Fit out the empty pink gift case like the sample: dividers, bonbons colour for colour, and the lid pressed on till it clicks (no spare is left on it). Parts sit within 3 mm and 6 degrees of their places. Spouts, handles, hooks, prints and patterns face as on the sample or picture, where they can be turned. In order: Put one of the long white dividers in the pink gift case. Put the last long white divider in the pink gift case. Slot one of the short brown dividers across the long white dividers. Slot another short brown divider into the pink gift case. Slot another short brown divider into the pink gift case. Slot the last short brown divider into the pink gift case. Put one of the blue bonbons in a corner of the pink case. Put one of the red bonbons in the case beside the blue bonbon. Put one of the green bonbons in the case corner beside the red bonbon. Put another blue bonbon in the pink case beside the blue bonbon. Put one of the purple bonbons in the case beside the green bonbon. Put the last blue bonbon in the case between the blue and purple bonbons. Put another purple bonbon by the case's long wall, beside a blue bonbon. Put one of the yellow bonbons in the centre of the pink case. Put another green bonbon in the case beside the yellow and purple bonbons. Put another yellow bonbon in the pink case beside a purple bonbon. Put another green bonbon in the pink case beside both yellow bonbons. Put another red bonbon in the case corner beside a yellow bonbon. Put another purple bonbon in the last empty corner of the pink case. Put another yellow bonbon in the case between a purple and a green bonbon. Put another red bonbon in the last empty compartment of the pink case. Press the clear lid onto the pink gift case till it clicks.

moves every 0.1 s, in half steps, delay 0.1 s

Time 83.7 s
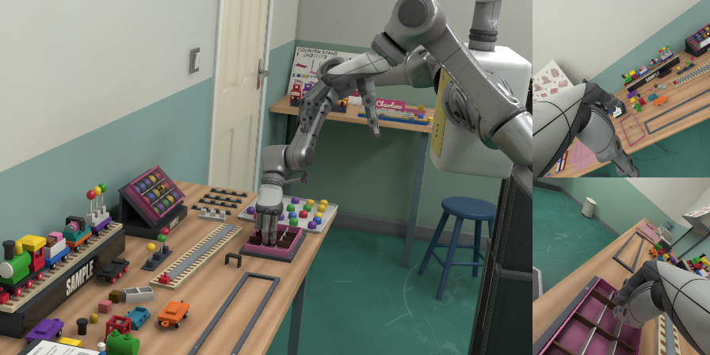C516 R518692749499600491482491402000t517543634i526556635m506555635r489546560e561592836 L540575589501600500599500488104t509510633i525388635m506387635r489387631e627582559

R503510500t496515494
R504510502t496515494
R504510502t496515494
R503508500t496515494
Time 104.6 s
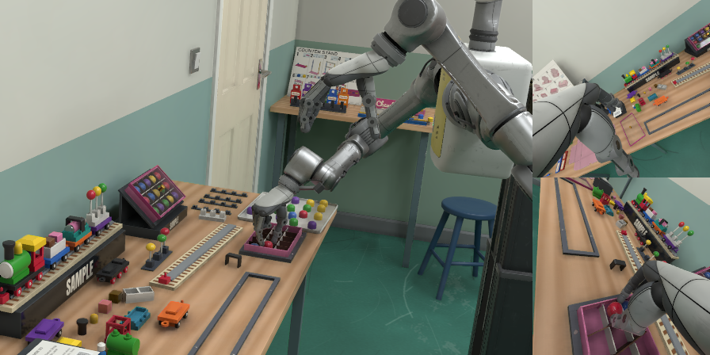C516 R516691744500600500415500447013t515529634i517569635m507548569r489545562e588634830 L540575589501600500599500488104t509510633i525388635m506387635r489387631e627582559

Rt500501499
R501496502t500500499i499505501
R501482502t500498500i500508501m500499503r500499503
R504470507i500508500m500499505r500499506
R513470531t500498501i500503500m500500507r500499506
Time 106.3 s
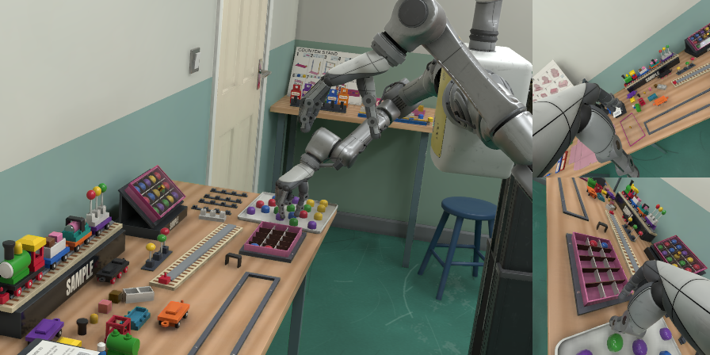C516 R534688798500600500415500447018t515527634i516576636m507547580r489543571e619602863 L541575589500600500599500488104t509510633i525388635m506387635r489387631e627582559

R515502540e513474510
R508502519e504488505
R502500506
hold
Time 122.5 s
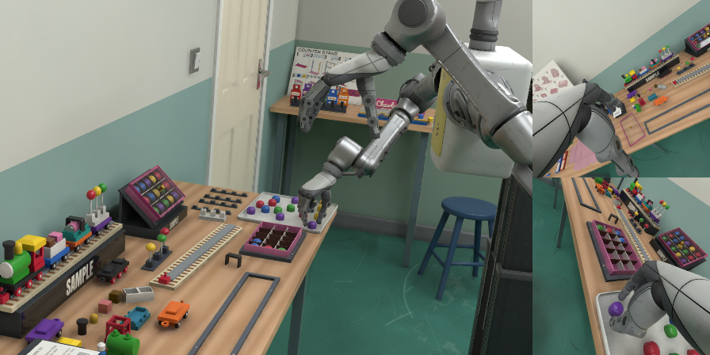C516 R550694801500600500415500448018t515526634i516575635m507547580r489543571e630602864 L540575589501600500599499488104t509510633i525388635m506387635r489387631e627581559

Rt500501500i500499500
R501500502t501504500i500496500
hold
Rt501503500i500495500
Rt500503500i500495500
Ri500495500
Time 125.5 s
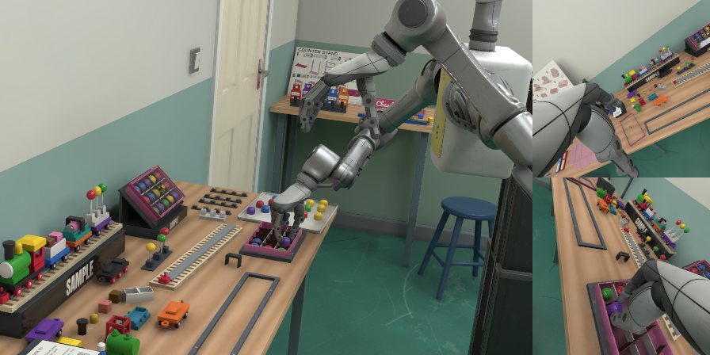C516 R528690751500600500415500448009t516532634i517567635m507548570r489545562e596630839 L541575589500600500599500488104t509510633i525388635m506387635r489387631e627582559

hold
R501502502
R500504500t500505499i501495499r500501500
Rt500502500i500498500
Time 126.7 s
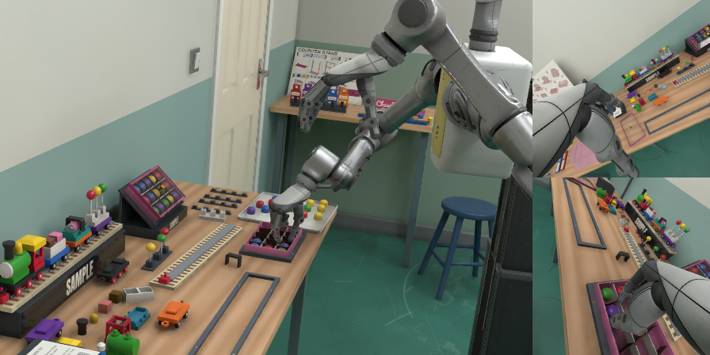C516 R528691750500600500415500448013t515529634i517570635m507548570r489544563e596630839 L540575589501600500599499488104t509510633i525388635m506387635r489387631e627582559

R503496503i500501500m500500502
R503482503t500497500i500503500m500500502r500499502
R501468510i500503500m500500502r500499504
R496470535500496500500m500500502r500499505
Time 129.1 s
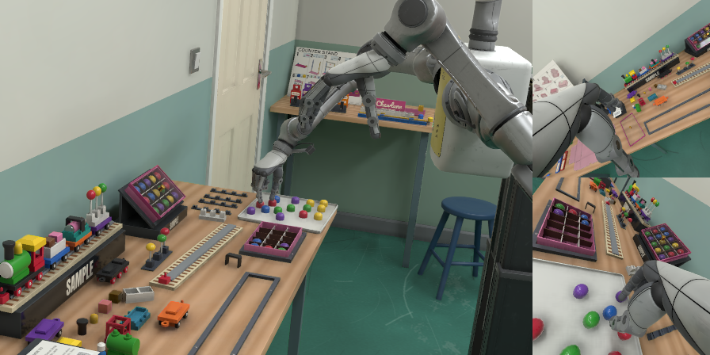C516 R515688829500600500425500433018t515527634i516575636m507547580r489543571e593577861 L541575589500600500599500488104t509510633i525388635m506387635r489387631e627582559

hold
hold
R503502500
R503512500498500501500
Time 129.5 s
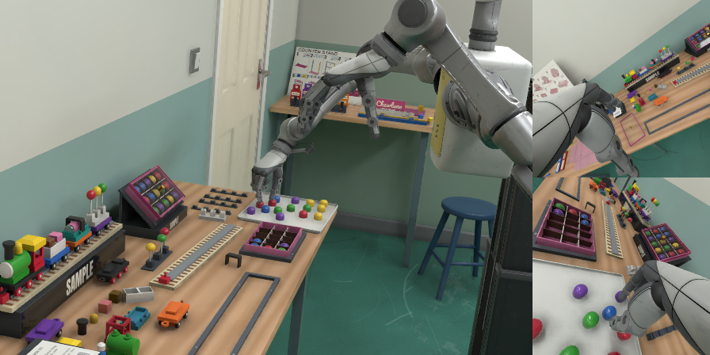C516 R514688829500600500426500433018t515527634i516575636m507547580r489543571e593577861 L540575589501600500599499488104t509510633i525388635m506387635r489387631e627582559

R503524500
R503528500
R502524499
R502514499
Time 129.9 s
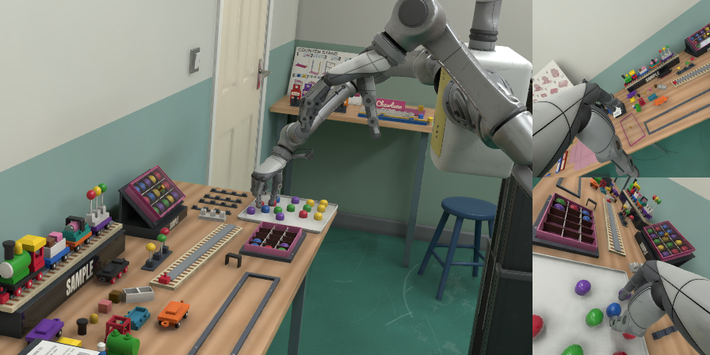C516 R515694829500600500426500433018t515527634i516575636m507547580r489543571e592582861 L540575589501600500599499488104t509510633i525388635m506387635r489387631e627582559

hold
R503498500
Rt500502500i500497500
Rt501506500i500494500
hold
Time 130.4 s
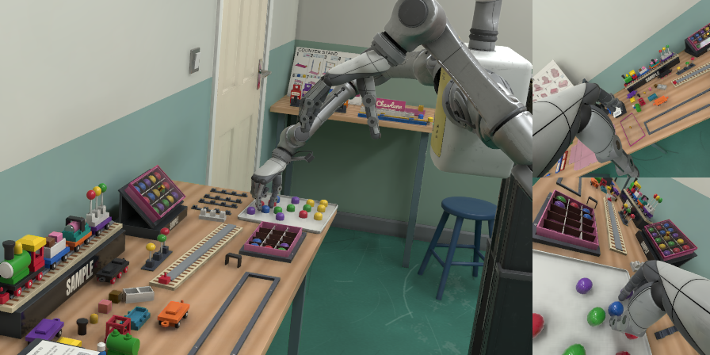C516 R515695829500600500426500433015t515529634i516573636m507547580r489543571e592582861 L540575589500600500599500488104t509510633i525388635m506387635r489387631e627582559

Rt501505500i501494500
Rt501505500i501494500
Rt500503499i500496499
Rt501507498i501493498m500500497r500500497
Ri501493497
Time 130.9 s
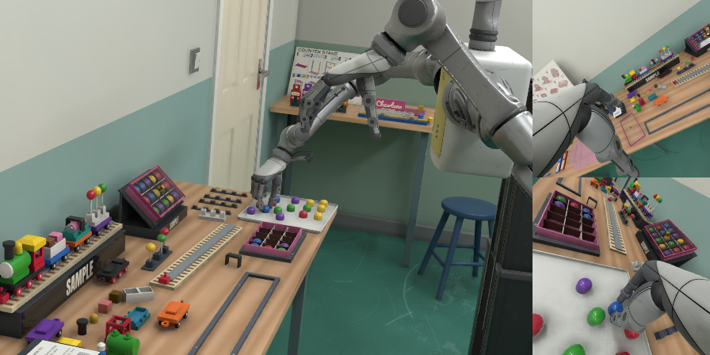C516 R515694829500600500426500433009t515532635i516569636m507547580r489543571e592582861 L540575589501600500599500488104t509510633i525388635m506387635r489387631e627582559

R503496500t501509498i501492498m500500496r500500497
R503482500t501509498m500500497r500500497
R502466499t501509498m500500497r500500497
R502448487t501508498i501492498m500500497r500500497e495456504
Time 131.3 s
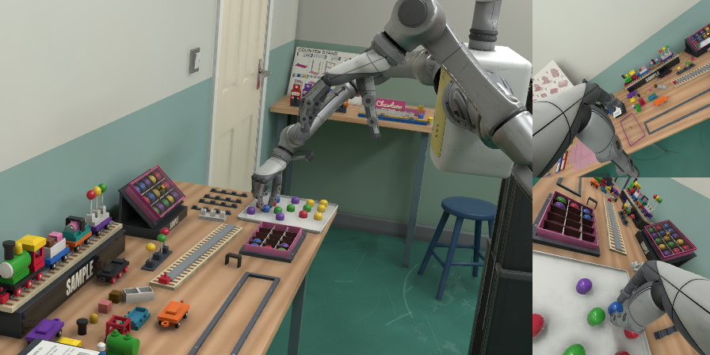C516 R515692829500600500426500433008t516533634i516568636m507547575r489544567e593579861 L540575589501600500599499488104t509510633i525388635m506387635r489387631e627582559

R502442477t501508498m500500497r500501497e490440501
R501460465500502500500e485456497
R503484451499504498500t501508498m500500497r500501498e496494498
R506496445
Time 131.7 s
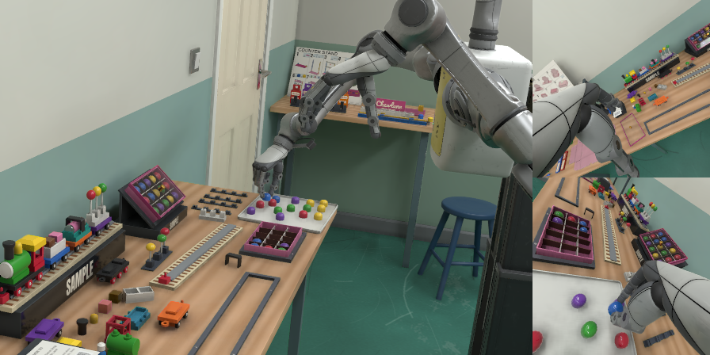C516 R515683823500600500425500434008t516533634i516568636m507547572r489544563e592571861 L541575589501600500599500488104t509510633i525388635m506387635r489387631e627581559

R506496440498504501500t501508498m500501498r500501499
R508498423498506501500
R508498407498506501500
R504498400500508503500
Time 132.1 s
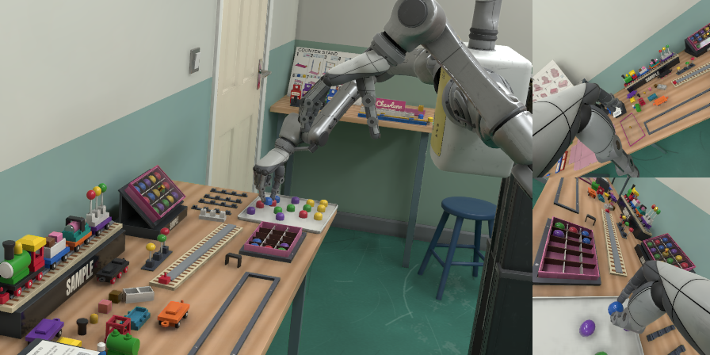C516 R516682808501600500423500437008t516533634i516568636m507548570r489545562e597586862 L541575589501600500599499488104t509510633i525388635m506387635r489387631e627581559

R503498398501508502500
R505498398500506500500
R505498398498506501500
R505500398498506501500
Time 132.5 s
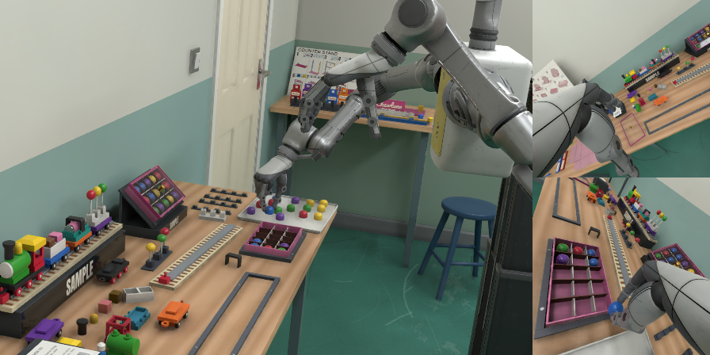C516 R517682786501600500419501441008t516533634i516568636m507548570r489546562e596602857 L540575589501600500599499488104t509510633i525388635m506387635r489387631e627581559

R505498398498506501500
R508498399500506500500e464562455
R508504404501506502500e463558450
R504516421500506503500
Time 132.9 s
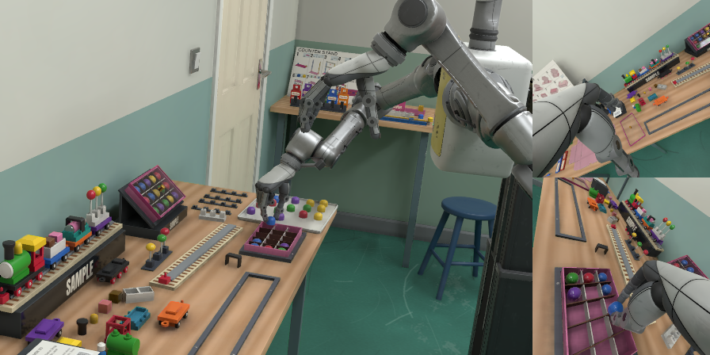C516 R518682763500600500416500445008t516533634i516568636m507548570r489546562e589616846 L540575589501600500599499488104t509510633i525388635m506387635r489387631e627582559

R503530445498504501500
R504536473
R503532495500500500500
R504516502
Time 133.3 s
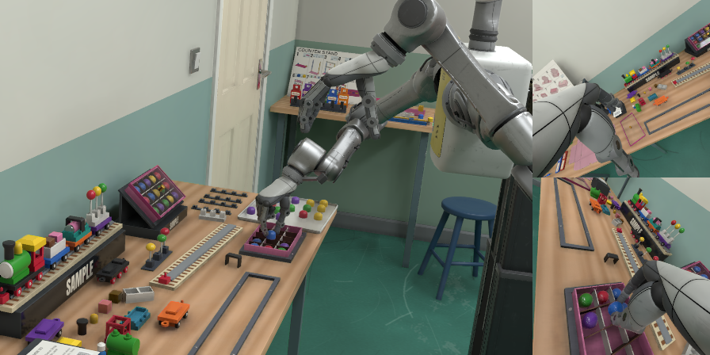C516 R519689753500600500415500447008t516533634i516568636m507548570r489546562e588624840 L540575589501600500599499488104t509510633i525388635m506387635r489387631e627582559

hold
hold
hold
hold
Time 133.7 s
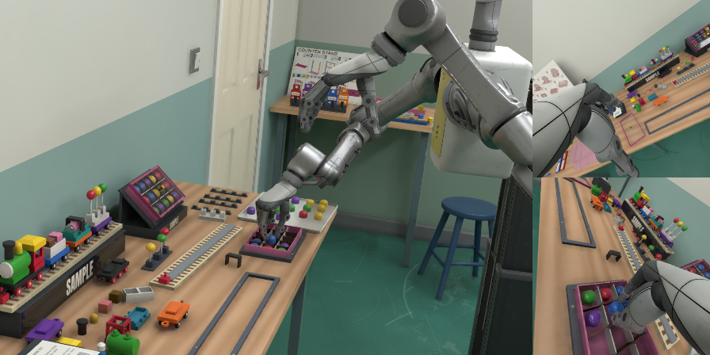C516 R519690753500600500415500447008t516533634i516568636m507548570r489546562e588624840 L540575589501600500599499488104t509510633i525388635m506387635r489387631e627582559

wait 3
R501502504
R501506504t501506499i501494499
Rt500502500i500498500
Rt500499500i500501500
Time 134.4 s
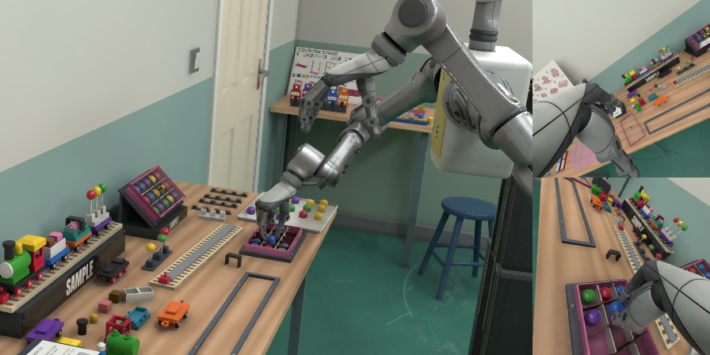C516 R519691753500600500415500447009t516533634i516568636m507548569r489546562e588624840 L540575589501600500599499488104t509510633i525388635m506387635r489387631e627582559

hold
Rt500499500
Rt500499500i500501500
Rt500498500i500503500
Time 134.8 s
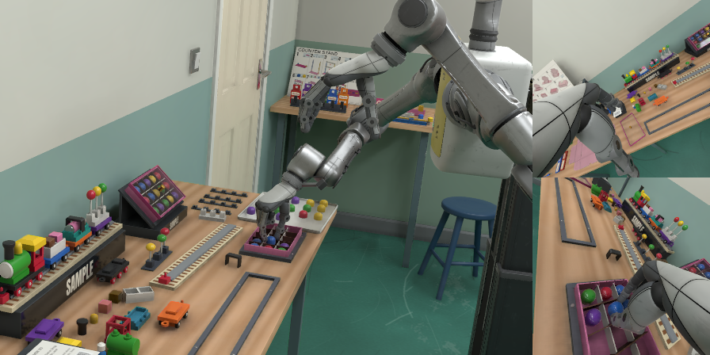C516 R519691753500600500415500447011t515531635i516570636m507548570r489546562e588624840 L540575589501600500599500488104t509510633i525388635m506387635r489387631e627582559

hold
Rm500500502r500499503
Ri500500499m500501504r500499506
R503496503m500500505r500499506
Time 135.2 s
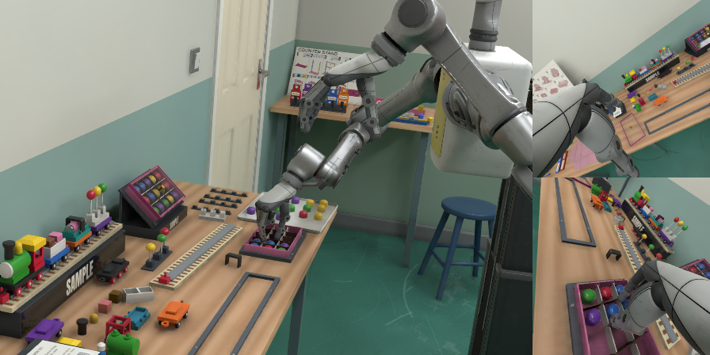C516 R519691753500600500415500447014t515530635i516573636m507548571r489545564e588624840 L540575589501600500599499488104t509510633i525388635m506387635r489387631e627582559

R503480503t500497500i500502500m499501505r500499505
R503464510m500498505r500499503
R507468539m500498504r500499502
R511480572m500499504
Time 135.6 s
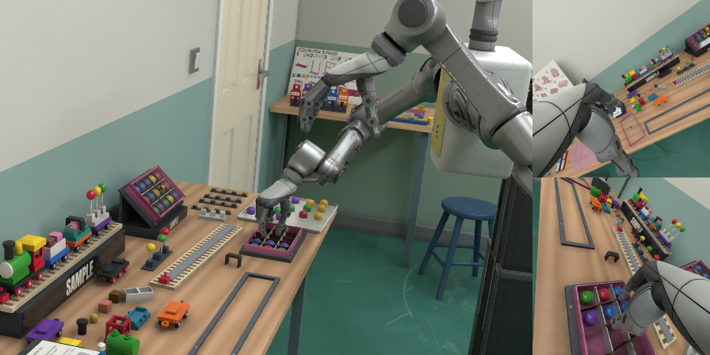C516 R519686755500600500415500447017t515527635i517575636m507547577r489543570e589620843 L540575589501600500599499488104t509510633i525388635m506387635r489387631e627582559

R515494595r500500501
R517502606e547442555
R518506611
R517506609
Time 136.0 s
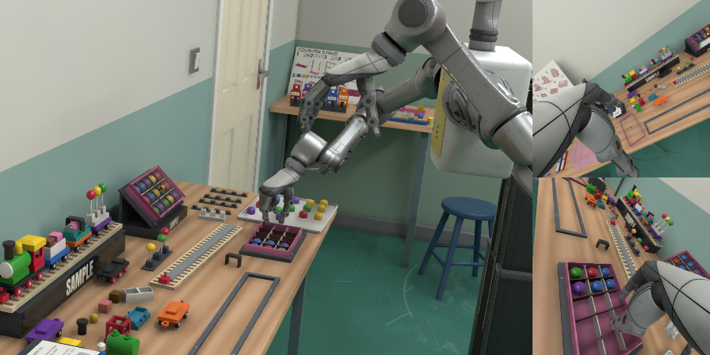C516 R521686776500600500415500447017t515527634i517575636m507547580r489543571e600608855 L541575589500600500599500488104t509510633i525388635m506387635r489387631e627582559

R515506608
R515508610
R515506608
R515506601
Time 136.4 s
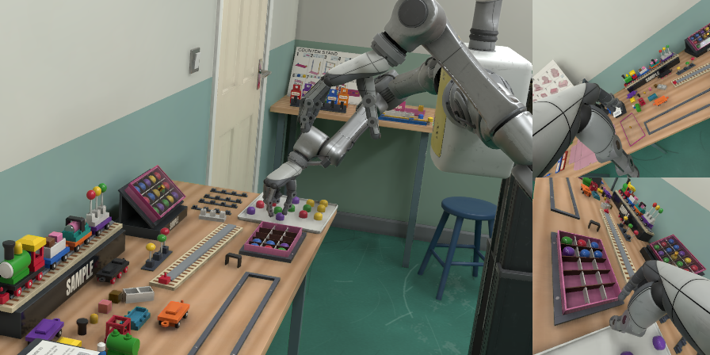C516 R524687800500600500415500447017t515527634i517575636m507547580r489543571e609596863 L540575589501600500599500488104t509510633i525388635m506387635r489387631e627582559

R512504576
R509502550
R506500526
hold
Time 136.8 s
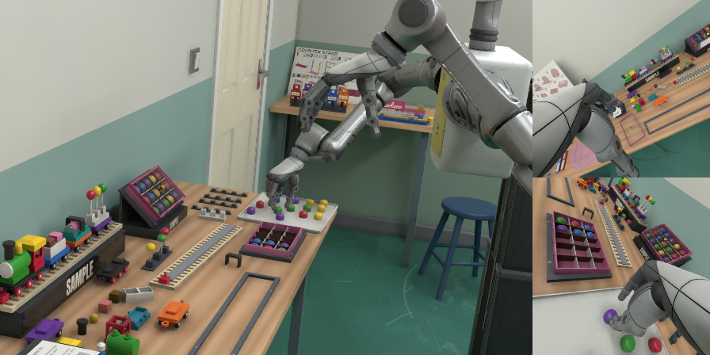C516 R526688815500600499415499447017t515527634i517575636m507547580r489543571e611590865 L540575589500600500599500488104t509510633i525388635m506387635r489387631e627582559

hold
hold
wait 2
R502500499
hold
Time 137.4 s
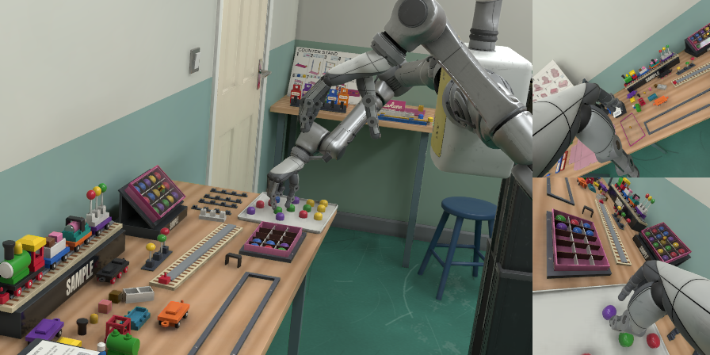C516 R526688815500600500415500447017t515527634i517575636m507547580r489543571e611590865 L540575589501600500599499488104t509510633i525388635m506387635r489387631e627581559

hold
hold
R502512499
R502524499
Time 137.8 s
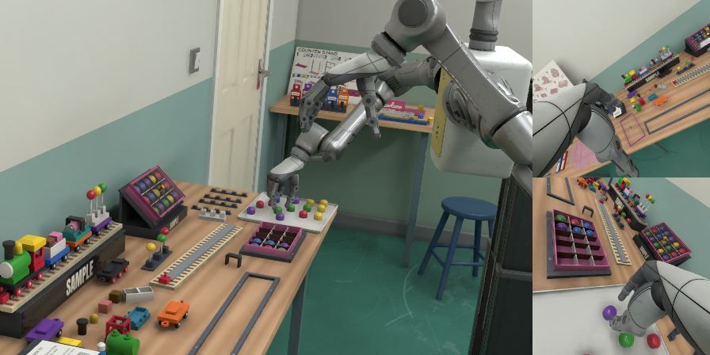C516 R526689815500600500415500447017t515527634i517575636m507547580r489543571e611591865 L540575589501600500599500488104t509510633i525388635m506387635r489387631e627581559

R502528499
R502524499
R501514502
R503504500502502499500
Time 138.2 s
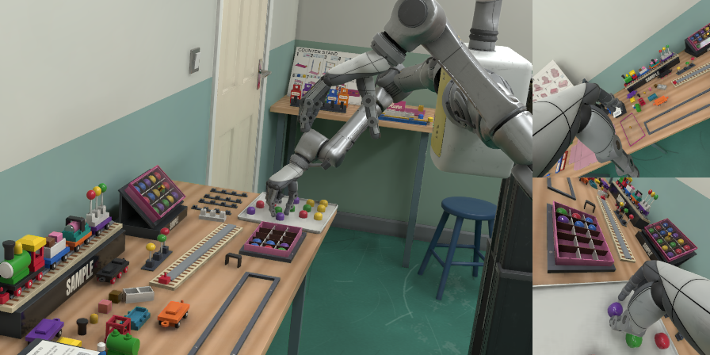C516 R526695815500600500415500447017t515527634i517575636m507547580r489543571e611595864 L540575589501600500599499488104t509510633i525388635m506387635r489387631e627582559

hold
Rt501503500i500497500
Rt501506500i500494500
Ri500494500
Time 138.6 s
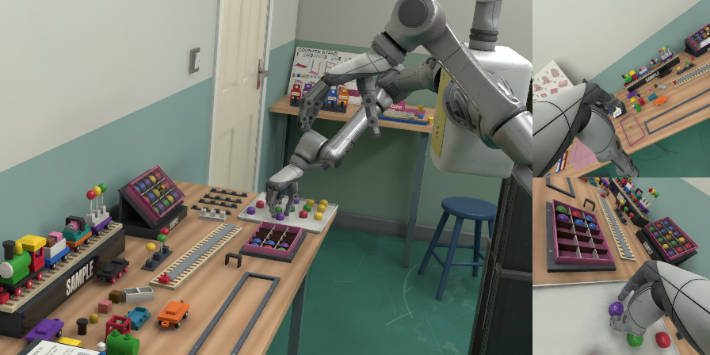C516 R526695815501600500415501448014t515530634i517572636m507547580r489543571e611596864 L540575589501600500599500488104t509510633i525388635m506387635r489387631e627582559

Rt501505500i500494500
Rt500501499i500497499
Rt500505498i500494498m500500499r500500499
R501496502t501508498i501492498m500500496r500500497
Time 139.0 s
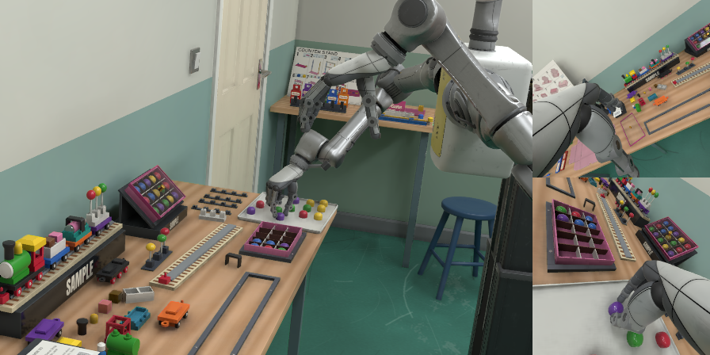C516 R526695815501600500415501448010t515531634i516569636m507547580r489543571e611596864 L540575589501600500599500488104t509510633i525388635m506387635r489387631e627582559

R501484502t501508498i501493498
R502466499t500508498m500500497r500500497
R499450490t500507498m500500497r500500497
R495442478t500507498m500500497r500500497
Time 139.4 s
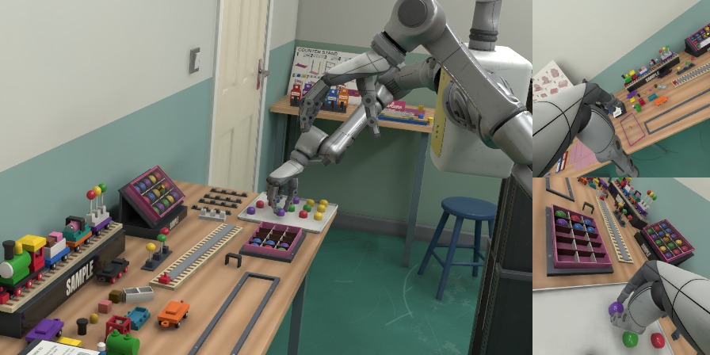C516 R526688814500600500415501448008t516533634i517568635m507547576r489543567e611591865 L540575589501600500599499488104t509510633i525388635m506387635r489387631e627582559

R486458449e480492498
R478480424t500507498m500500497r500501497e464526486
R473494410t500507498m500500497e457546477
R471498407t500507499m500500497r500501498e450548472
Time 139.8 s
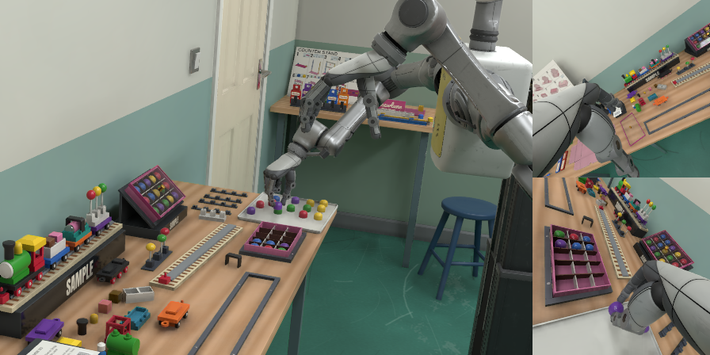C516 R522683799501600500415501448008t516533634i517568635m507547572r489544564e605595862 L540575589501600500599499488104t509510633i525388635m506387635r489387631e627581559

R469498405
R472498406t500507498m500501499r500501499
R472496406t500507498m500501499
R475500409t500507498
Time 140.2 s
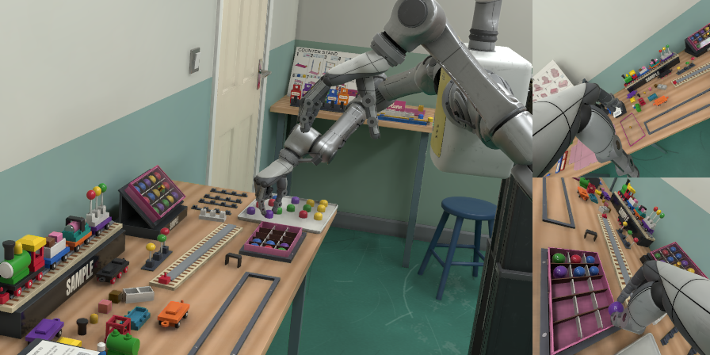C516 R515683778501600500415501448009t516533634i517568635m507548570r489545562e593606854 L540575589501600500599499488104t509510633i525388635m506387635r489387631e627582559

R478514424t500506498i501493498
R483526443t500506498
R493532470t500507498
R501532492t500507499
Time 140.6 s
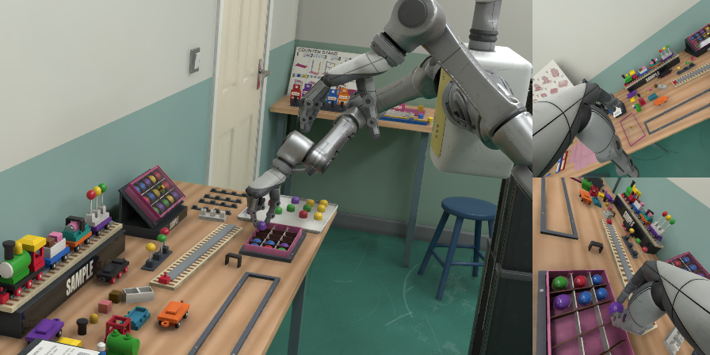C516 R511688765501600501415501448009t516533634i517568635m507548569r489545562e586615845 L540575588501600500599499488104t509510633i525388635m506387635r489387631e627582559

R503520500t500507499
Rt500507499
R503498503500500503500t500507498
Rt500507498
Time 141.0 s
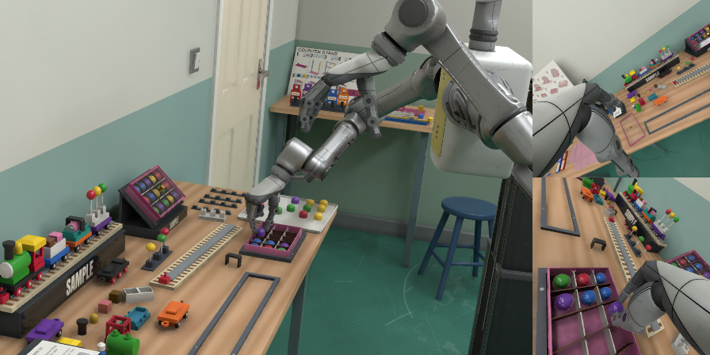C516 R511690765500600500415500448009t516533634i517568635m507548569r489545562e587617844 L540575589501600500599500488104t509510633i525388635m506387635r489387631e627582559

Rt500507498
Rt500507498
Rt500507498
Rt500507498
R503498503t500507498
Rt500507498
Rt500507498
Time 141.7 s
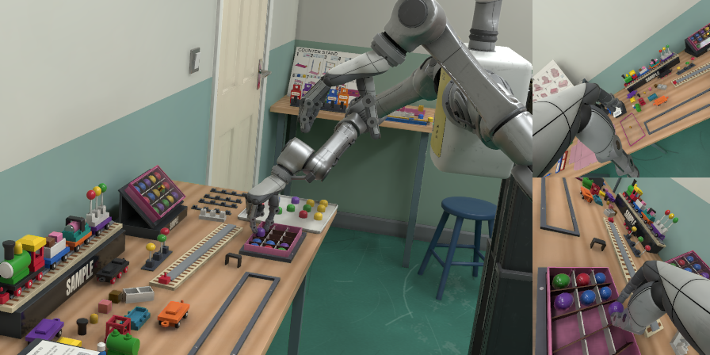C516 R511690765500600500415500448009t516533634i517568635m507548569r489545562e587617844 L540575589501600500599499488104t509510633i525388635m506387635r489387631e627582559

Rt500507499
Rt500507499
R501500502t500507498
R503504500t500507498
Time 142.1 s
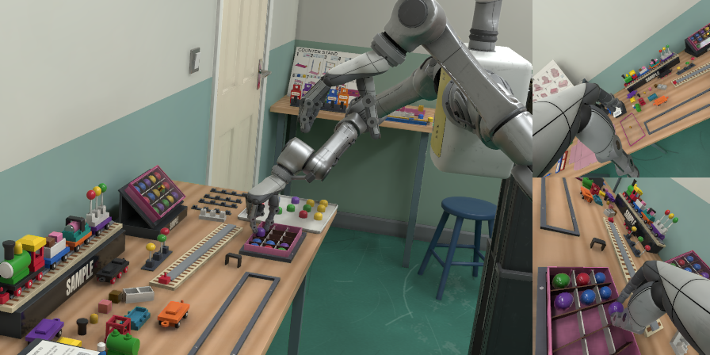C516 R511690765500600500415500448009t516533634i517568635m507548569r489545562e587617844 L540575589501600500599499488104t509510633i525388635m506387635r489387631e627582559

Rt500504499i501497499
Rt500500501i500499500
Rt500499500i500501500
Rt500499500
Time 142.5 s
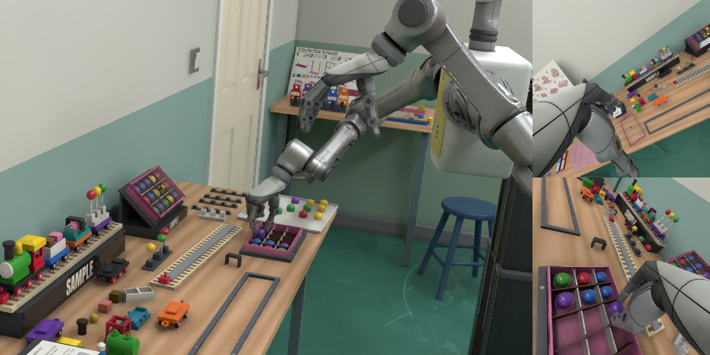C516 R511691765500600500415500448011t515531635i517569635m507548569r489545562e588618844 L540575589501600500599500488104t509510633i525388635m506387635r489387631e627582559

Ri500501500
Rt500499500i500501500
Rt500499500i500502500
hold
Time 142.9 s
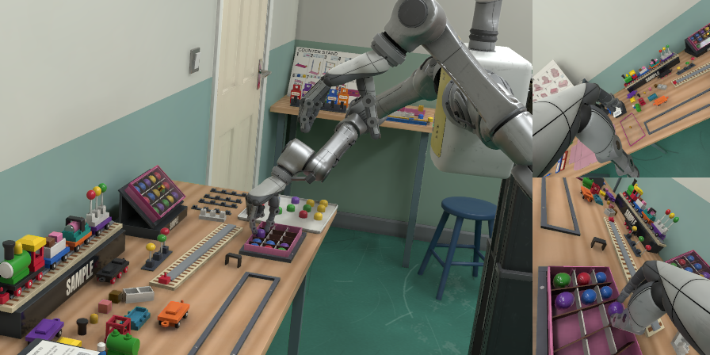C516 R511691765500600500415500448012t515530634i517570635m507548569r489545562e588618844 L540575589501600500599500488104t509510633i525388635m506387635r489387631e627582559

R503490503t500498500i500503500
R504472505t499496500i499505500m500499503r500499503
R517466520m500499506r500499506
R538476544t500498500m500499508r500499506
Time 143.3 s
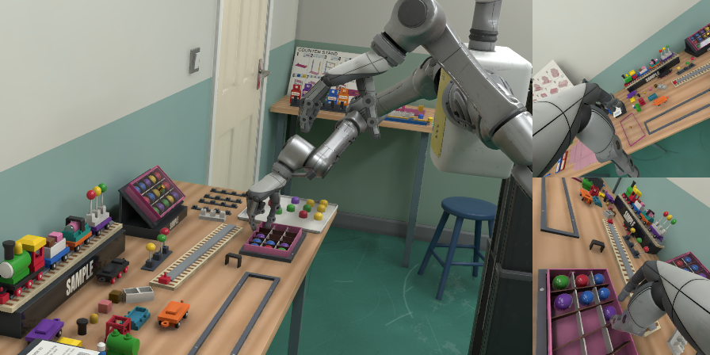C516 R513686767500600500415500448018t515527634i516574635m507547572r489544565e589615847 L540575589501600500599499488104t509510633i525388635m506387635r489387631e627582559

R556488566m500500506r500499505e551458548
R565498579m500499504r500499503e564454551
R567504585499498498500m499500502e574458547
R568506586m499500502r500500501e575456542
